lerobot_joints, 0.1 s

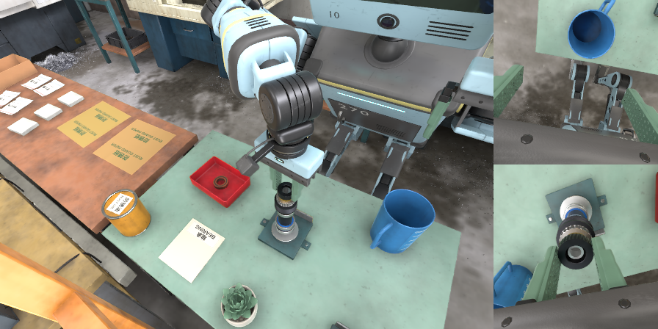R joints 170 11 -118 83 -48 80 62, 548 -39 195, 0 0 -100, -7 -100 0, 36. L joints 159 44 -70 114 129 -115 82, 384 200 306, 0 0 -100, 0 -100 0, 110. Torso joints 193. Base. Camera 823 114 625, -49 -45 -74, -59 80 -9
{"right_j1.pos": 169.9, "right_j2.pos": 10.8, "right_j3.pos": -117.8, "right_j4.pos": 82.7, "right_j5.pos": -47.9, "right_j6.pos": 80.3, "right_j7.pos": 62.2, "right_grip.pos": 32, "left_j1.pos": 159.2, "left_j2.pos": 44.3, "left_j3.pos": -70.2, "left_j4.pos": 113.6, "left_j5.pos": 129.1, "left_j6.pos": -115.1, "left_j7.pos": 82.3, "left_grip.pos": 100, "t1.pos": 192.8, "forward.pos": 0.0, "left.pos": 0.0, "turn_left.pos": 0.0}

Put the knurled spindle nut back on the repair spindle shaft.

{"right_j1.pos": 170.3, "right_j2.pos": 10.7, "right_j3.pos": -118.5, "right_j4.pos": 83.0, "right_j5.pos": -47.6, "right_j6.pos": 79.7, "right_j7.pos": 91.4, "right_grip.pos": 23, "left_j1.pos": 159.3, "left_j2.pos": 44.2, "left_j3.pos": -70.3, "left_j4.pos": 113.5, "left_j5.pos": 129.1, "left_j6.pos": -115.1, "left_j7.pos": 82.4, "left_grip.pos": 100, "t1.pos": 192.5, "forward.pos": 0.0, "left.pos": 0.0, "turn_left.pos": 0.0}
